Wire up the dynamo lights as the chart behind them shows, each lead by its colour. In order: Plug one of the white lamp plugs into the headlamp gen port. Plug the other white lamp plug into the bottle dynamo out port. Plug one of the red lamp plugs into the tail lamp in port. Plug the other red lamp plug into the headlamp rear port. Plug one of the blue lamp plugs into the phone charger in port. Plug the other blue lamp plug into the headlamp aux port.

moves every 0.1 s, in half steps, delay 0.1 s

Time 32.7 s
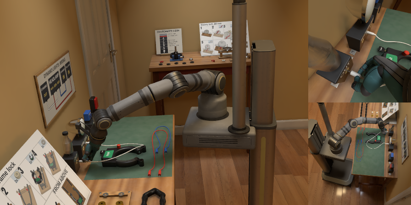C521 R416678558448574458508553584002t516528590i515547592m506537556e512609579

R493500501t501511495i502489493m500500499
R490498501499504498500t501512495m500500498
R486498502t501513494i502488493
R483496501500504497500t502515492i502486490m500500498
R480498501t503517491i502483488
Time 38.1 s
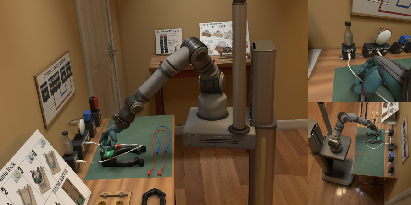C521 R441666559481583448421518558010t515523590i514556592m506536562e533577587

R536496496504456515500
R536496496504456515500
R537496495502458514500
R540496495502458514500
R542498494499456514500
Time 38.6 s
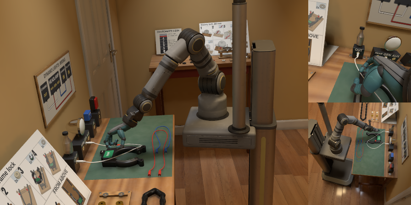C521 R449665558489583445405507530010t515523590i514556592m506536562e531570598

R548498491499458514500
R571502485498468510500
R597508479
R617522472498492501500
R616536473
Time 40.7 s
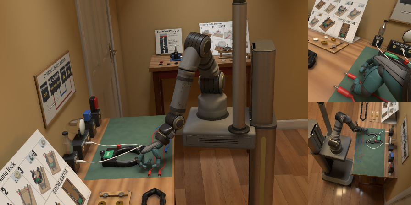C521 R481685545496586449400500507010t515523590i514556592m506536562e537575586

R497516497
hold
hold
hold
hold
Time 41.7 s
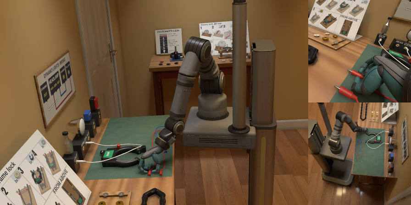C521 R481688544497587450400500507004t515527590i515551592m506536562e536577584

hold
Rt500498500i500499500
Rt500500499i501498499
Rt500503498i501496497m500500498
Rt500505497i501495497m500500497
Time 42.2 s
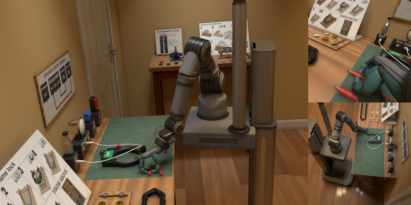C521 R481688544497587450400500507003t515527590i516548592m506536562e536577584

R498494501t500504498i500497498
R494484500t500503500i500498500m500500497
R490464506500502500500m500500497
R483442520499508498500
R477426538497518500500t501502499
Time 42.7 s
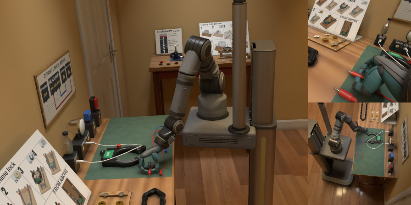C521 R480684544496587450400500507002t514528590i515547592m506537557e538574588

R475424555496530498500
R475432563493540498500
R479444568492544496500t500503498i500497498m500501499
R478452571493546498500t500504498i501496498m500501498
R480460572493546498500t500505498
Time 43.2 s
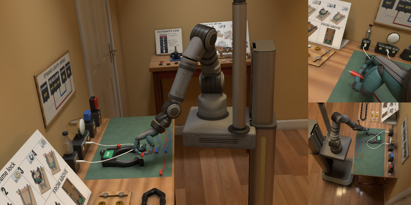C521 R474669556485584449405502532002t515528590i515547591m506537556e546566597

R480466572494546500500i501495498m500500498
R480472572494546500500t501506498m500500498
R480476572497546500500
R480478572496546498500t501507497i501494497
R480482572496546498500e501494517
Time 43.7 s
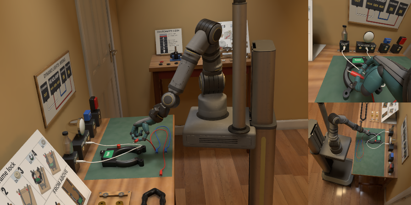C521 R469662571469582453421505562001t515528590i516547592m506538553e550563603

R480484572497546497500e497494515
R481486571497544497500e495496512
R481486574497546497500t501505498
R479488575497546497500t501503499i501496499
R479490578499546496500i500497499m500500501
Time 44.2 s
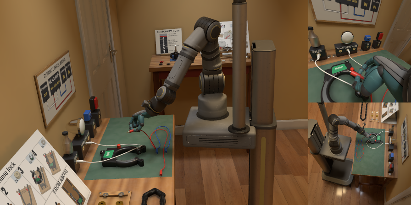C521 R464659587456582464447509584001t515528590i516546592m506537553e548562606

R479492578500544494500m500500502
R479492578499544493500t500503499
R476494580499544493500m500500502
R474494584498546494500
R475496589496546493500
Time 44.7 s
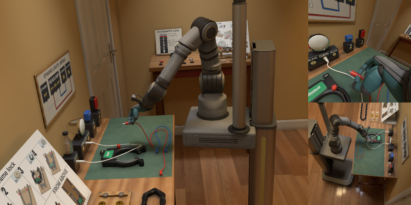C521 R459658604450584479478511597002t515528590i515547592m506537555e544563606

R475496594496546493500
R471498603496540493500e464514488
R466500612498530494500e461514491
R465504621499520496500
R464508625
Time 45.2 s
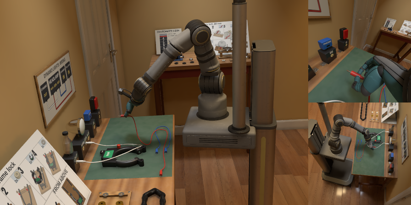C521 R453657626450586492508514599002t515528590i515547592m506537556e536565604

R463512627500504500500t500504499i501496498
R461516627t500505498i501495497
R459524626m500500499e434522540
R456532621t501506497i501494496m500500498e428528548
R450544615e423536557
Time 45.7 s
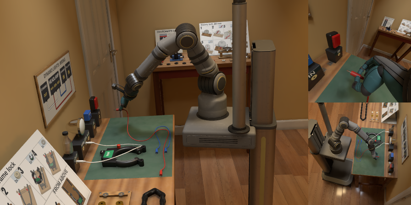C521 R444661653451587493511514598001t515528590i515546592m506537555e523570611

R444556604t501507497m500500498e417546560
R442566586i501494497e420556557
R442568562e428560545
R448560538
R459540519
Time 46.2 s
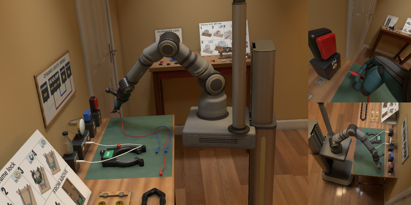C521 R432674672451587493511514598001t515528590i515546592m506537553e506581622

R471522506
R484508500
Rt500504498i501495497
Rt500503499i500497498m500500501
Rm500500502
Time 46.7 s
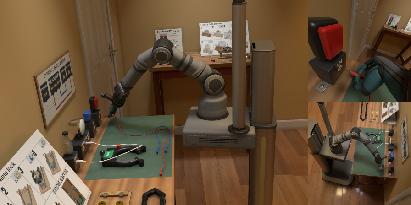C521 R427678673450587493511514598001t515528590i515546592m506537553e503585623

hold
R496500501m500500502
R488498502501498502500
R480498501501496502500
R479498502
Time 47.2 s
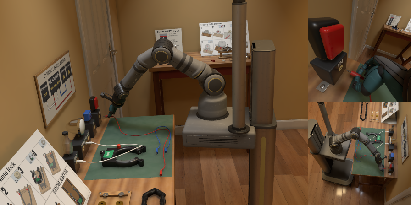C521 R426678673450586493510514599001t515528591i515547592m506537555e503585623

R480500501
R483500501e496506517
R486500502
R493498504498500501500
hold
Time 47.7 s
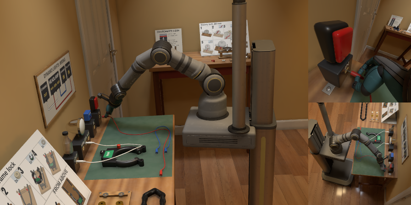C521 R422678674450586493509513599001t515528591i515547592m506537556e502587626

hold
hold
R497500500
Rt501506497i501494497m500500501
R493500498500502500500t502510496i502491495
R489500499t503513494i503488493m500500499
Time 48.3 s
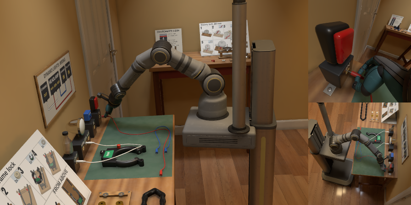C521 R422678674449586492509514599001t515528590i515547592m506537556e502587626

R486500499500504500500t503515492i503486491m500500498
R482500500500504500500t503517491i503484489
R483500501t503519489i504482487m500500498
R483500501500502500500t504521487i505481485
R482500500t505522485i505479483
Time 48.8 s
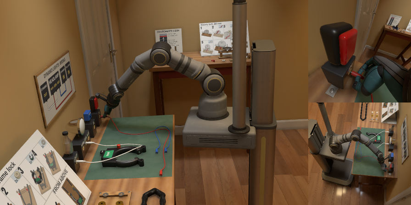C521 R420678673450586494512514598000t514529590i515547592m506537554e501588627

R482500500
hold
hold
R488502502
hold
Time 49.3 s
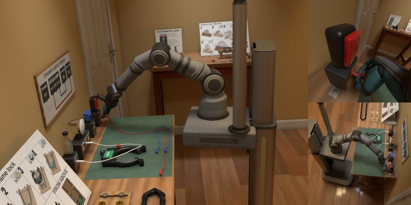C521 R419678673450586494512514598000t513530590i515547592m506537553e500589627

hold
R496500501
R501500502
R504500502
R507500502
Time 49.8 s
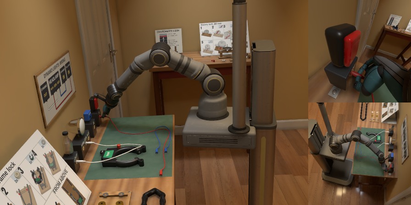C521 R419678673449586494512514598000t514530590i516547592m506537553e500589627

hold
hold
hold
R503500503t502512493i502488492
R500500503t499500500i500499500
Rt500499500i500501500
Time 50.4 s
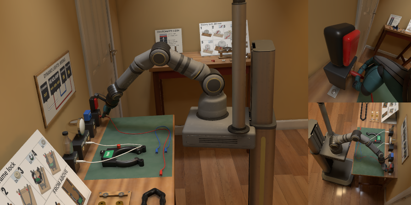C521 R419678673450586494512514598000t515529591i516547592m506537553e500588627

Rt500498500i500502500
Rt500498500i499502500
Rt500497500i499503500
Rt500493500i499509499m500499503
Ri499507499m500499506
Rt500498500
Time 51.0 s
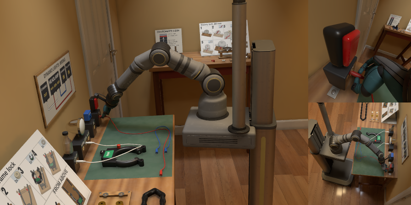C521 R419678674450586494512514598011t514522591i515555592m506536556e500589627

R503496500t500501500i500501500m499500505
R508486501m499500504
R519472495
R541456471
R559448440
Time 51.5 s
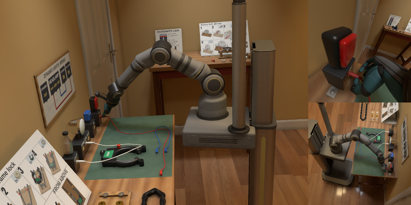C521 R422674672449586494512514598011t514523591i515556592m505536562e503584626

R570452412
R570462397e565444440
R566474389
R563482382
R561488380
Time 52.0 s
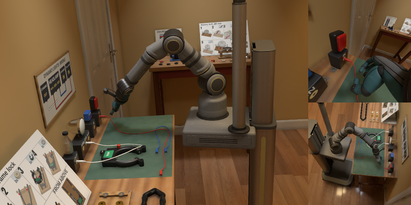C521 R437666651449586494512514598011t514523591i515556592m505536562e517572614

R557490379
R556492380500498497500
R554494381500494497500
R551496387502482499500
R547496395501468502500
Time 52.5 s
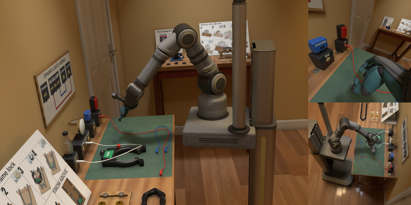C521 R449664625450586493508513599011t514523591i515556592m505536562e528567609

R544498406503458503500
R540498414503454503500
R538500418504454502500
R535500421503454503500
R533502425503454503500
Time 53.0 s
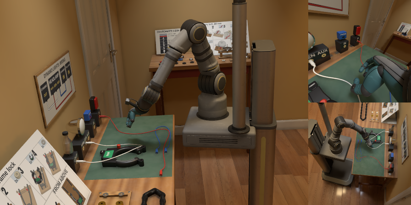C521 R458664605453585479475510596011t514523591i515556592m505536562e537564610

R533502428501454502500
R533502430501454502500
R533502430501454504500
R531502432501454504500
R531504432501454504500
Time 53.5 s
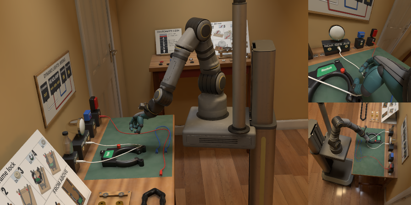C521 R466665589460585465444507582011t514523591i515556592m505536562e541562611

R533504433500454503500
R533506433498454504500
R533508433498454504500
R533508430500454506500
R534510432501456504500e506504482
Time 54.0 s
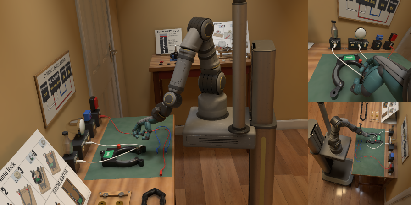C521 R474666573472584453419505558011t514523591i515556592m505536562e543562610

R536510431500456506500
R537514429498454504500
R539518428498454504500
R540524427498454504500
R544530429497456503500
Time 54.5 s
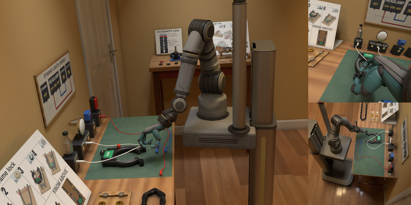C521 R483670557486583446404501528011t514523591i515556592m505536562e542564605

R545540441497462503500
R543548461496472501500
R532540486
R522526505
R513512512500498500500
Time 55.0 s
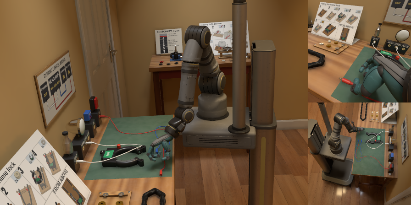C521 R492678549495582443400501509011t514523591i515556592m505536562e538568597

hold
R501500504
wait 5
R497498503
hold
hold
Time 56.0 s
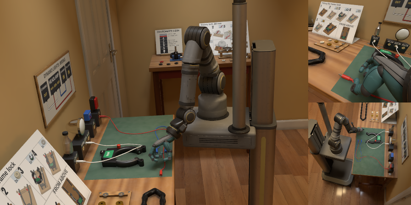C521 R492679550496582443400501508011t514523591i515556592m505536562e538568597

hold
R499504493503500500500
R498512486506498500500
R498522473510496499500
R497530469513494500500
R496532470510494499500
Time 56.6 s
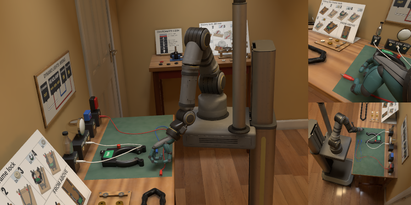C521 R492681547496584446400500507011t514523591i515556592m505536562e537571593

R496532477507496499500
R498526488
R499518496
hold
R498502501
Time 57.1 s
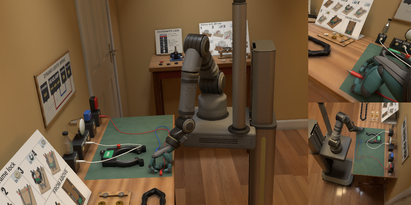C521 R492688543498587450400500505011t514523591i515556592m505536562e535575588

hold
hold
Rt500504500i500495500
hold
Ri500495500
Rt500503500i501495500
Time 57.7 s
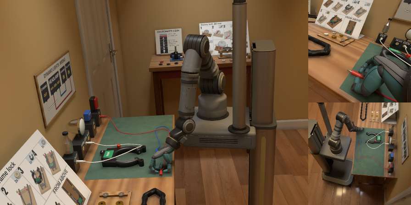C521 R492688543498587450400500505005t515526590i515552592m505536562e535575588

Ri501495500
Ri501495500
Rt500498500i500499500
Rt500500499i500498499
Rt500503498i500497497m500500498
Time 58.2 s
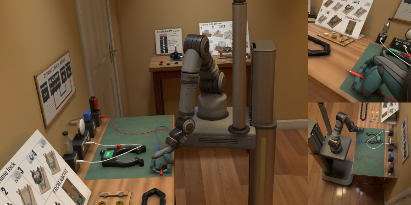C521 R492688543498587450400500505003t515526590i516548592m505536562e535575588

Rt500505497i501495497m500500497
R500492503t500504498i500497498
R498482504t500503500i500497500m500500497
R494458508498506501500t500502500i500498500
R486432514497514500500m500500497
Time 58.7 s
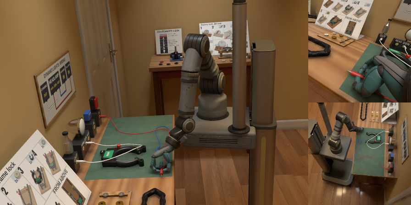C521 R491685543497586450400500506002t515528590i515547592m505536558e537573590

R481412524496524498500m500501498
R476404531493532498500
R473410539493540498500
R469418547493542498500t501503499i501496498m500500499
R467430554493544498500t501504499m500500498
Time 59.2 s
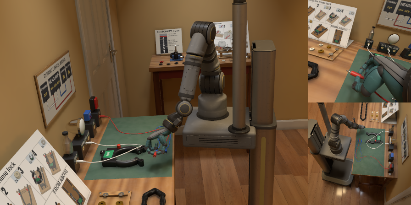C521 R486666550486584448404502529002t515528590i515547592m505537556e546563604

R465442561493544498500t501505498i501495497
R463456565496546498500m500501498
R460464568496544498500t500505498i501495497
R460472568496544498500t500506498i501494497
R459478569496544498500t500505498i501495498
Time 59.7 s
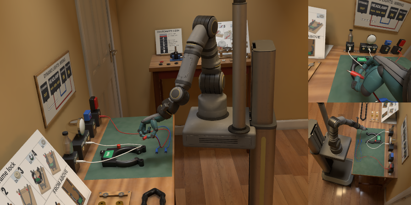C521 R477656563471582452419505558002t515528590i516546591m505538553e548560614

R459484569496546498500t500503499i500497499
R456488569497544497500m500499501
R454490567497544497500m500499502
R452494567499544498500
R448496562499544498500m500500502
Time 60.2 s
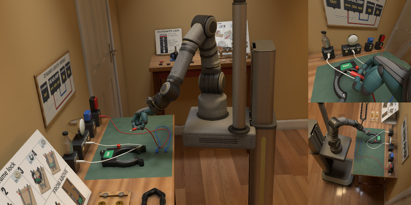C521 R467653578457582462443508582001t515528590i515547592m505537555e546561614

R442498559499544496500
R434500553498544494500e468516456
R427502541498544494500
R418506524498544494500
R412512511499544493500t501504499i501496498
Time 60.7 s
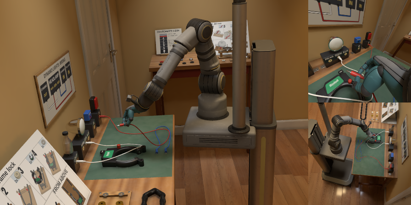C521 R453654588450583476473511596001t515528590i515547592m505537556e539564605

R412528498498544494500i501495497m500500499
R414546488498544494500t501505498m500500498
R419566487498540494500t501506498i501494497
R421582490496534495500t501506497i501494497m500501498e399596470
R428588495496524495500e406594490
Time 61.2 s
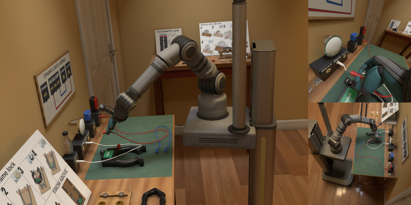C521 R434665586450586492505513599001t515528590i516546592m505537554e520581592

R435582500e422584500
R447564503e444568505
R460540502e462546508
R474520503e478526508
Rt500504499i501496498e490510506
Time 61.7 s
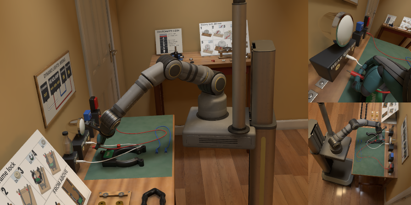C521 R423678586451587494511514598001t515528590i516546592m505538553e507595593

Rt500502499i501497498m500500501
Rm500499502
hold
Ri500497499m500499502
hold
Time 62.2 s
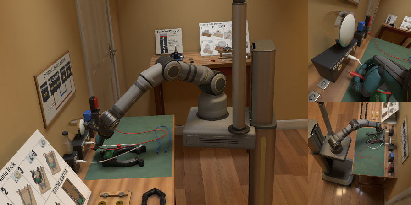C521 R423678587450587493511514598002t515527590i516546592m505537555e506596593

hold
R500498500
hold
hold
hold
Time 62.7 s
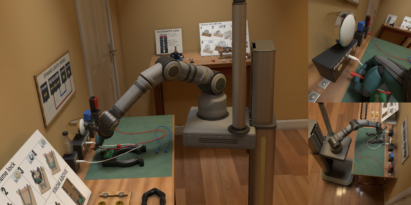C521 R423678586450586493511514598002t515527590i515547592m505537556e506596593

R493500504500504503500
R483498504500506503500
R477498507
R475498505
R480500504500502500500
R484498503
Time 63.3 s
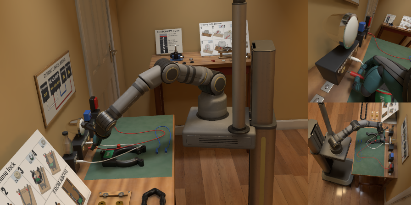C521 R419678587449586495513514598002t515527590i515547592m505537556e504600593

R490498503
R494498502
hold
hold
hold
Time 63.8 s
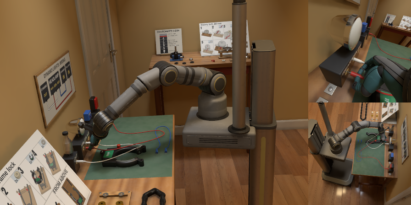C521 R417678587449586495514514598002t515527590i515547592m505537556e503601594

Rt501506498i501494497m500500501
R498500501t502510496i502491494
R493500501500502500500t502512495i502489493m500501499
R488500502
R484500503500504500500t502513494i502488493m500500498
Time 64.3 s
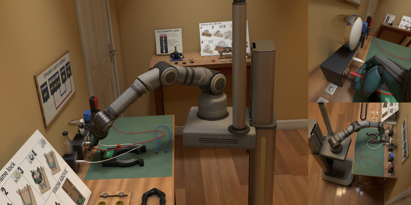C521 R417678587449586496515514598001t514528590i517546592m505537555e503602593

R481498503498504501500t503515492i502486490m500500498e483522511
R481500503t503517490i502484488
R481498503498504501500t504519488i504482486
R480498504500502500500t505521487i505480484
R480500504t506523485i505479482
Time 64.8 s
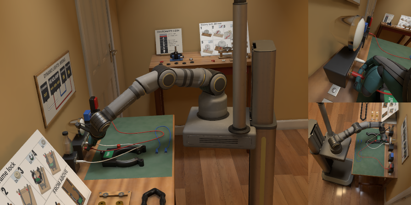C521 R415678586449586497517514598000t513529590i515547592m505537553e501606595

Rt505522485
Rt506522486
hold
hold
R497500505
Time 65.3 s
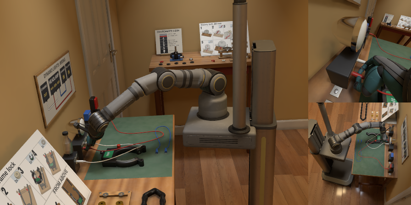C521 R413678587449586497517514598000t512529590i515547592m505537553e500607595

R502500506
R504500505
R507500505
hold
hold
